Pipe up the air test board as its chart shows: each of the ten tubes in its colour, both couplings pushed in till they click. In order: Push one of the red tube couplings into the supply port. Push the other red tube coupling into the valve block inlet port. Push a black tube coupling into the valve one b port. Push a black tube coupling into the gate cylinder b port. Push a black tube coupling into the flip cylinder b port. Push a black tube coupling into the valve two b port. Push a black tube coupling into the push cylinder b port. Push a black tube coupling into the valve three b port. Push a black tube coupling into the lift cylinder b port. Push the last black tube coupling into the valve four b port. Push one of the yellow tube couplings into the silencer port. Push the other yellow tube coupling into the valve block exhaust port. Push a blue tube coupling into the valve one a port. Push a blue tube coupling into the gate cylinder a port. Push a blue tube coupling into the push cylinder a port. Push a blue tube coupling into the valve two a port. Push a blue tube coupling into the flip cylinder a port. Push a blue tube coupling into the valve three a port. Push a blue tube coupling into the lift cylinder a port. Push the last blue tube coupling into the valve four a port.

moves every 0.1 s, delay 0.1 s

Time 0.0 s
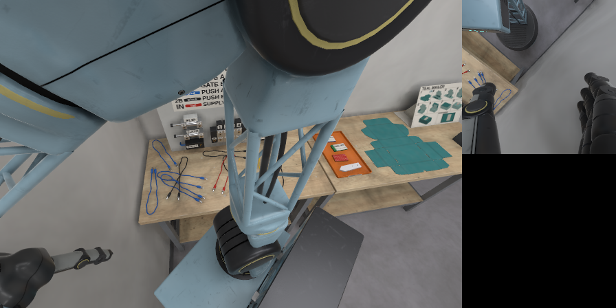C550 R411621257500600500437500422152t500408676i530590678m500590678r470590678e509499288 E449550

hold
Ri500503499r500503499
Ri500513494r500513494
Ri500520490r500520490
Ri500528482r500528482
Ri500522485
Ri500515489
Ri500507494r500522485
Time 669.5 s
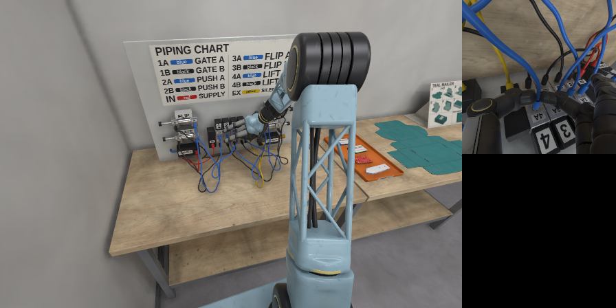C539 R513647459452582531414461468001t500484657i530599675m500509660r470598675e540526342 E484540

R497498510t500517491i500498501m500474482r500497501
R497498511i500497501
R497499512
hold
hold
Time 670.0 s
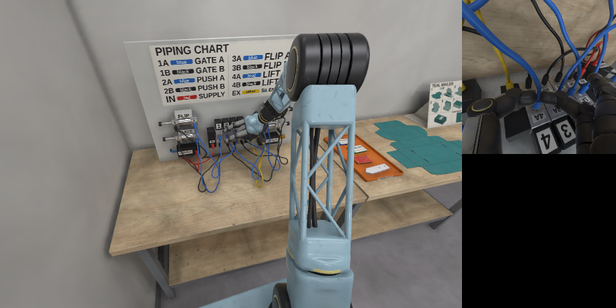C539 R513647459452582531414461468001t500485656i530594676m500510659r470595676e540526342 E484540

R498498507500499500500
R498498504t500516491i500501500m500474483
R498498503t500511494i500508496m500482488r500508496
Rt500501499i500520489m500497497r500517491
Rt500495501i500522487m500508501r500522487
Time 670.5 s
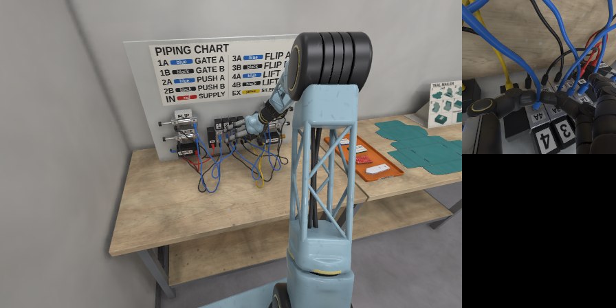C539 R513647459451582531414461468002t500484657i530602673m500510659r470602673e541526341 E484540

Rt500494501i500521486m500510501r500522485
R499499504t500494501i500514489m500510501r500515488
Rt500496501m500506501
R500500500m500501500
Rt500500501
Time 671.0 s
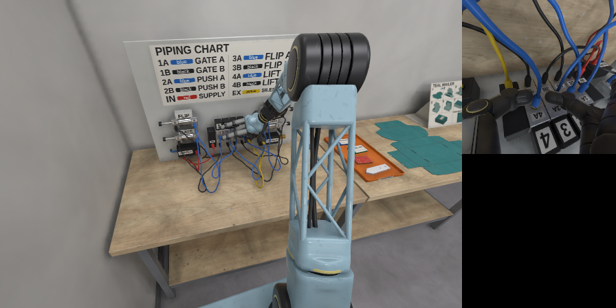C539 R513647459451582531414461468019t500477658i530624657m500520660r470624657e540526342 E484540

Rt500501500
hold
hold
Rt500501500
hold
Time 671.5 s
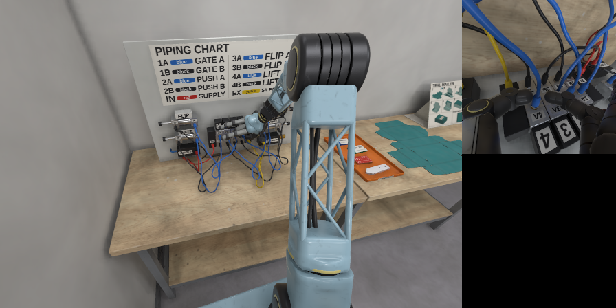C539 R513647459451582531414461468018t500478658i530624657m500519660r470624657e540526342 E484540

Rt500501500
hold
Rt500501500
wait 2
R500500499
R500499498m500499500
R501499498
R501499498t500501499m500499499
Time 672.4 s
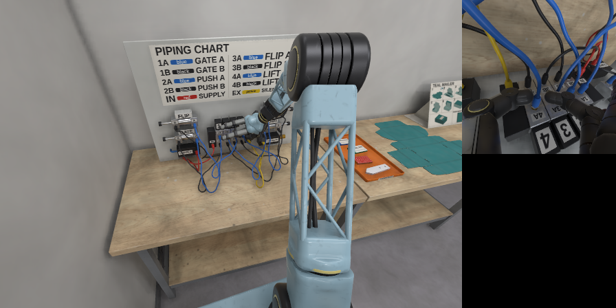C539 R513646459451582531414461468017t500479658i530624657m500519660r470624657e540526341 E484540

R501499498t500503498i500497503m500496498r500498502
R501499498t500501500i500501500m500499500r500501500
Rm500500501
Ri500501499
Rt500501500m500499500
